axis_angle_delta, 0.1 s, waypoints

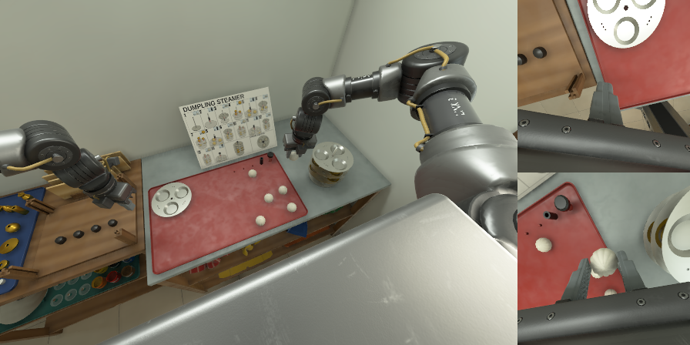R 529 -348 175, 20 -5 -98, -26 -97 0, 39. L 521 268 187, 0 0 -100, -50 -87 1, 0. Base. Head -22 54. Camera 118 -27 746, 54 -22 -81, -37 -93 0

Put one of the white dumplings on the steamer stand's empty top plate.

right position: -0.9 -10.4 2.0; rotation: 0.12 0.00 -0.99 0.2; gripper: 3.6
left position: 0.0 0.0 0.0; rotation: 0.04 -0.82 -0.57 0.3; gripper: 0.0
base: 0.0 0.0 0.0
head: -0.7 -0.2
